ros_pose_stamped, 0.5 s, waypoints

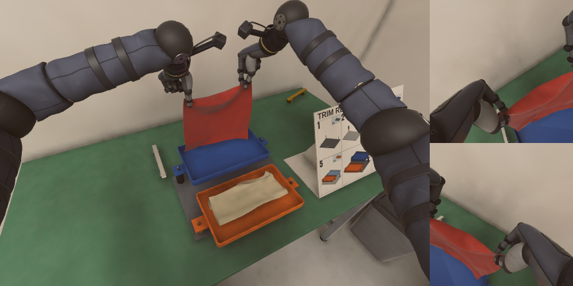R 713 -54 311, -7 11 -99, 89 45 -1, 0, tips 14 32 124, 19 46 124, 6 45 63, -10 43 56, -22 42 51. L 632 114 296, 5 -12 -99, -89 -45 1, 1, tips 15 -26 124, 19 -40 122, 7 -45 63, -10 -43 56, -22 -42 51. Base. Head 3 45. Camera 131 5 618, 71 4 -71, 5 -100 0
right_pose: {position: {x: 0.7128, y: -0.0537, z: 0.3110}, orientation: {x: -0.524, y: -0.849, z: -0.031, w: 0.057}}
right_gripper: {position: 0.0000}
right_thumb: {thumb_x: 0.0138, thumb_y: 0.0319, thumb_z: 0.1244}
right_index: {index_x: 0.0186, index_y: 0.0460, index_z: 0.1236}
right_middle: {middle_x: 0.0063, middle_y: 0.0450, middle_z: 0.0627}
right_ring: {ring_x: -0.0099, ring_y: 0.0431, ring_z: 0.0559}
right_little: {little_x: -0.0223, little_y: 0.0416, little_z: 0.0507}
left_pose: {position: {x: 0.6324, y: 0.1139, z: 0.2961}, orientation: {x: 0.849, y: -0.524, z: 0.050, w: 0.037}}
left_gripper: {position: 0.0014}
left_thumb: {thumb_x: 0.0149, thumb_y: -0.0263, thumb_z: 0.1240}
left_index: {index_x: 0.0190, index_y: -0.0403, index_z: 0.1217}
left_middle: {middle_x: 0.0065, middle_y: -0.0450, middle_z: 0.0627}
left_ring: {ring_x: -0.0105, ring_y: -0.0432, ring_z: 0.0557}
left_little: {little_x: -0.0221, little_y: -0.0422, little_z: 0.0507}
base: {forward: 0.0000, left: 0.0000, turn_left: 0.000}
head: {pan: 0.053, tilt: 0.785}

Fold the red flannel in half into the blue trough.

right_pose: {position: {x: 0.7170, y: -0.0514, z: 0.3198}, orientation: {x: -0.525, y: -0.849, z: -0.032, w: 0.056}}
right_thumb: {thumb_x: 0.0157, thumb_y: 0.0463, thumb_z: 0.1196}
right_index: {index_x: 0.0198, index_y: 0.0334, index_z: 0.1173}
right_middle: {middle_x: 0.0063, middle_y: 0.0450, middle_z: 0.0626}
right_ring: {ring_x: -0.0101, ring_y: 0.0433, ring_z: 0.0553}
right_little: {little_x: -0.0220, little_y: 0.0416, little_z: 0.0505}
left_pose: {position: {x: 0.6366, y: 0.1162, z: 0.3039}, orientation: {x: 0.850, y: -0.523, z: 0.051, w: 0.036}}
left_gripper: {position: 0.0000}
left_thumb: {thumb_x: 0.0165, thumb_y: -0.0422, thumb_z: 0.1198}
left_index: {index_x: 0.0199, index_y: -0.0302, index_z: 0.1167}
left_middle: {middle_x: 0.0066, middle_y: -0.0450, middle_z: 0.0626}
left_ring: {ring_x: -0.0107, ring_y: -0.0435, ring_z: 0.0555}
left_little: {little_x: -0.0215, little_y: -0.0415, little_z: 0.0512}
